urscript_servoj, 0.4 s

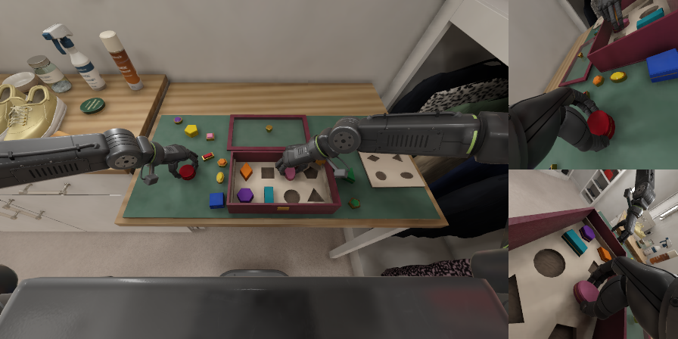R joints 93 52 -118 115 99 -30 -42, 434 -110 42, 15 1 -99, -1 100 1, 28, tips 12 18 104, 20 59 105, 5 60 105, -8 36 47, -18 35 43. L joints 95 68 -122 120 67 -29 15, 443 210 34, 0 0 -100, -69 72 0, 41, tips 13 -11 105, 21 -64 105, 5 -65 105, -8 -35 47, -19 -35 43. Torso joints 742. Base. Head 0 57. Camera 123 0 538, 54 0 -84, 0 -100 0
servoj([1.6294, 0.9049, -2.0624, 2.0083, 1.7271, -0.5222, -0.7253]) # right
rq_move(165) # right
set_thumb([0.012, 0.018, 0.104]) # right
set_index([0.020, 0.059, 0.105]) # right
set_middle([0.005, 0.060, 0.105]) # right
set_ring([-0.008, 0.036, 0.047]) # right
set_little([-0.018, 0.035, 0.043]) # right
servoj([1.6523, 1.1941, -2.1249, 2.1022, 1.1696, -0.5096, 0.2607]) # left
rq_move(126) # left
set_thumb([0.013, -0.011, 0.105]) # left
set_index([0.021, -0.064, 0.105]) # left
set_middle([0.005, -0.065, 0.105]) # left
set_ring([-0.008, -0.035, 0.047]) # left
set_little([-0.019, -0.035, 0.043]) # left
set_torso([0.742])
set_base([0.000, 0.000, 0.0000])
set_head([-0.0011, 1.0002])

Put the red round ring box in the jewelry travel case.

servoj([1.6274, 0.9059, -2.0652, 2.0112, 1.7205, -0.5185, -0.7208]) # right
rq_move(208) # right
set_thumb([0.013, 0.018, 0.104]) # right
set_index([0.020, 0.058, 0.105]) # right
set_middle([0.005, 0.059, 0.105]) # right
servoj([1.7282, 1.2125, -2.1140, 2.1306, 1.3212, -0.5629, 0.1244]) # left
rq_move(172) # left
set_thumb([0.013, -0.023, 0.103]) # left
set_index([0.019, -0.058, 0.105]) # left
set_middle([0.005, -0.059, 0.104]) # left
set_little([-0.018, -0.035, 0.043]) # left
